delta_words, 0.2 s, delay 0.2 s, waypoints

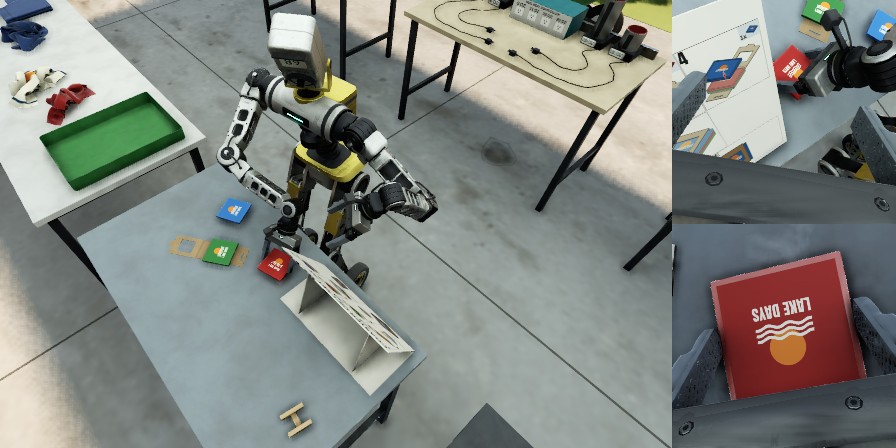R -210 1227 780, -30 83 -47, -85 0 53, 99. L -17 949 721, -76 65 3, 2 -2 100, 110. Base. Camera 1256, 0 79 61, 100 0 0

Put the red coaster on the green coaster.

R left 12 up 40 away 3 ccw 6 close 11 L tipaway 0 B500500500
